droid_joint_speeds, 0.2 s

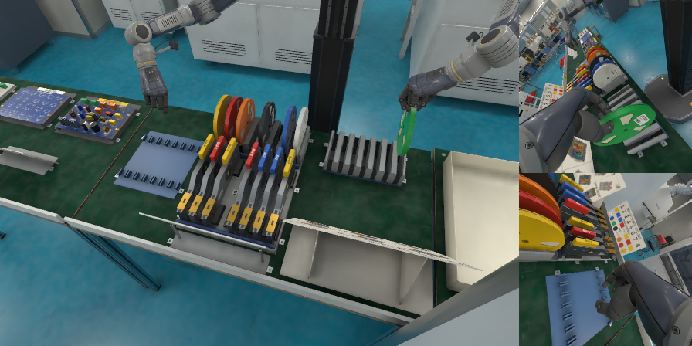R joints 89 59 -71 74 86 -75 -73, 444 -498 1012, 13 -13 -98, 71 71 0, 16, tips 15 25 124, 15 68 125, 6 43 74, -10 40 66, -21 39 59. L joints 88 95 -101 106 129 -70 -83, 332 291 1087, 0 0 -100, -1 100 0, 9, tips 15 -35 124, 23 -60 125, 6 -59 125, -9 -40 58, -21 -40 53. Torso joints 709. Base. Camera 1101 116 1716, -55 -23 -80, -31 95 -7

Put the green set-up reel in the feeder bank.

[0.00, -0.01, -0.01, 0.00, -0.01, 0.01, -0.01, 0.84, 0.000, 0.000, 0.000, 0.000, 0.000, 0.000, 0.000, 0.000, 0.000, 0.000, 0.000, 0.000, 0.000, 0.000, 0.000, -0.32, 0.21, 0.20, 0.45, 0.05, 0.37, 0.70, 1.00, 0.000, 0.000, 0.000, 0.000, 0.000, 0.000, 0.000, 0.000, 0.000, 0.000, 0.000, 0.000, 0.000, 0.000, 0.000, 0.006, 0.000, 0.000, 0.00]
